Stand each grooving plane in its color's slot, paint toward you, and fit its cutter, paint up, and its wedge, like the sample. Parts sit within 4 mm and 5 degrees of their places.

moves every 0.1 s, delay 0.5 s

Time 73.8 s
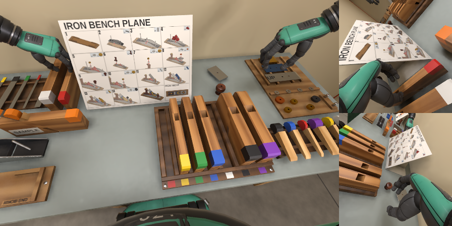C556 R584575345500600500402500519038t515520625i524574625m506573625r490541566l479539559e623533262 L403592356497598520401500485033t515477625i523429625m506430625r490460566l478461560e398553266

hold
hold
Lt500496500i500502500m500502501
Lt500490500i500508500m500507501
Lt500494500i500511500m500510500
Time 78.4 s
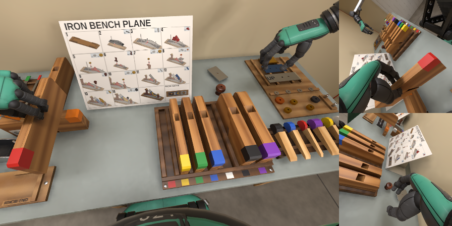C556 R584575345500600500402500519038t515520625i524574625m506573625r490541566l479539559e623533262 L425572293495597525401499484015t515468624i524438625m506438625r490457556l478459551e379503203

L560497506502501499500t502478492m499511495e541452551
L557498506e545460547
L548499505e540473537
L539498505502500499500e533482527
L533498503e523493524
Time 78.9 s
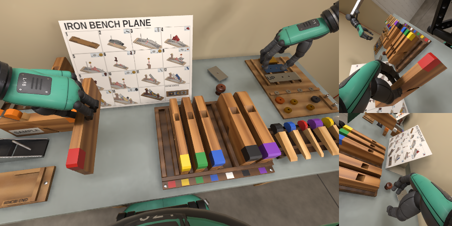C556 R584575345500600500402500519038t515520625i524574625m506573625r490541566l479539559e623533262 L453572294494596526401498483015t515468624i524438625m506438626r490457556l478459551e382494220

L536499503e509509531
L541500504e500526541
L542505506e497541548
L531519506e495551547
L518533505e494554540
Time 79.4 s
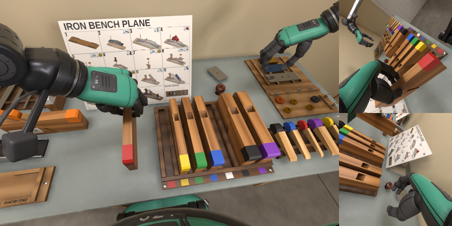C556 R584575345500600500402500519038t515520625i524574625m506573625r490541566l479539559e623533262 L479572296494596527401498484015t515468624i524438625m506438626r490457556l478459551e402475242

L507535503e494548528
L501529500
L499515500
hold
L500499500501500500500
